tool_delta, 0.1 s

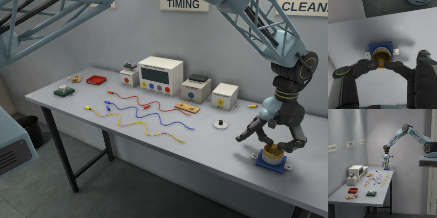R 329 507 581, 1 100 0, -73 1 68, 12, tips 0 -22 158, 30 104 173, 0 14 160, -30 101 173. Camera 578, -3 52 86, 100 5 0

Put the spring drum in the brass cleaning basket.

R500500507500500500488t500504498i500505496m500494497r500500500
